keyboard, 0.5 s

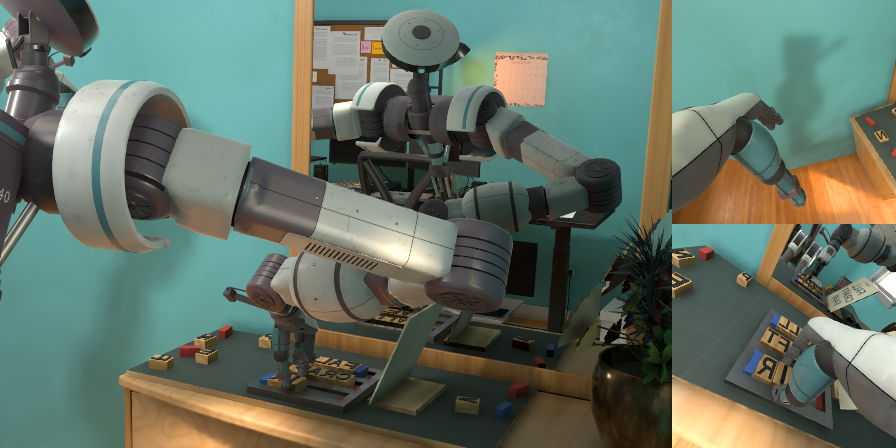R -66 596 1599, 0 100 0, 47 0 88, 23, tips 21 27 153, 22 87 155, 9 55 79. L -597 164 1882, 0 100 0, -25 0 -97, 119, tips 22 14 152, 30 -130 154, 6 -130 154. Camera 649, 1 17 98, 100 -3 0

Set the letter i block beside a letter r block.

R> a2 f1 w2 x15 thumb 0 -4 2 index 0 4 1
